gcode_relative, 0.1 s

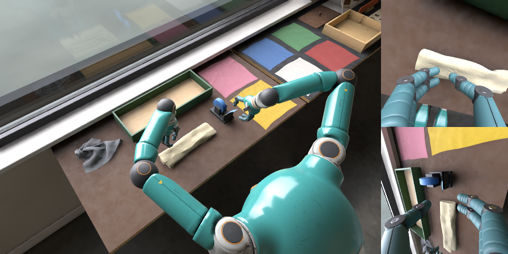R 507 -236 170, 56 2 -83, -83 -3 -56, 50, tips 0 -34 146, 12 32 147, -12 33 147. L 599 97 110, -1 -1 -100, 29 -96 1, 17, tips 0 17 146, 12 -17 147, -12 -17 147. Base. Camera -11 424 1119, 49 -35 -80, -60 -80 -2

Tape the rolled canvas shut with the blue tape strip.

T1 G91 G1 X2.1 Y-3.9 Z-2.8 A0.0 B-0.7 C-0.1 S40.8
T1 M100 (thumb) 0.0 1.4 0.0
T1 M100 (index) 0.0 -1.5 0.0
T1 M100 (middle) 0.0 -1.1 0.0
T2 G91 G1 X-1.0 Y-2.2 Z0.3 A0.0 B0.0 C-2.6 S10.0
T2 M100 (thumb) 0.0 2.7 2.0
T2 M100 (index) 0.0 -1.5 0.9
T2 M100 (middle) 0.0 -1.5 0.9
